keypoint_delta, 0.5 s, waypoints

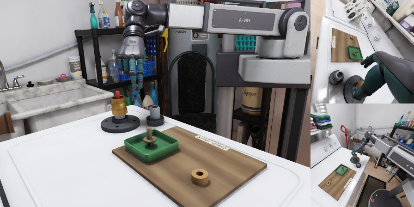R -56 146 688, -1 100 -1, -5 -1 -100, 70, tips 15 5 122, 24 90 123, 7 89 123, -9 31 78, -18 32 70. Camera 287, -1 30 95, 100 4 0

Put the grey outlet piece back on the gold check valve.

R543555499500499491501500509t500504500i500496500m500495500r500500499l500500500
